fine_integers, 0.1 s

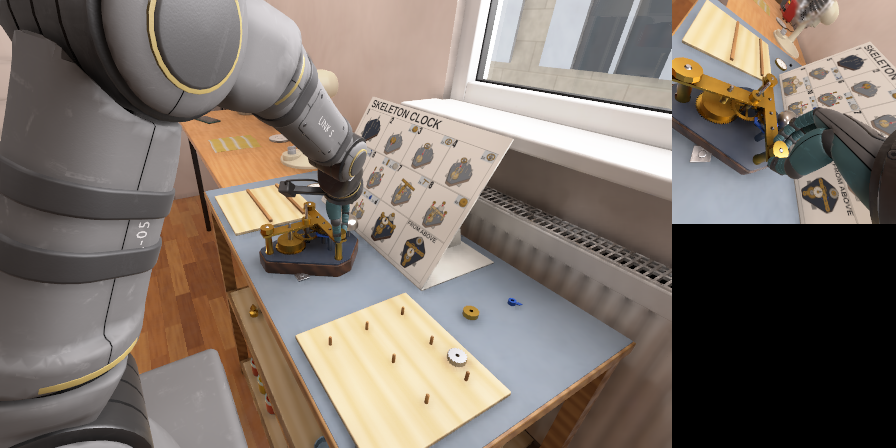R 429 293 89, -1 -1 -100, 61 79 -1, 18, tips 12 24 104, 20 54 105, 5 56 105. Base. Camera 157 -197 428, 41 76 -50, 88 -47 1
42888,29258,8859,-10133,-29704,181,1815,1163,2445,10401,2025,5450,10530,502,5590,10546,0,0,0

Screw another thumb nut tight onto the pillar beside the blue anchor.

42900,29280,8913,-15756,-27196,78,323,1373,3383,10160,1925,4750,10330,502,4890,10246,-2,-14,-2
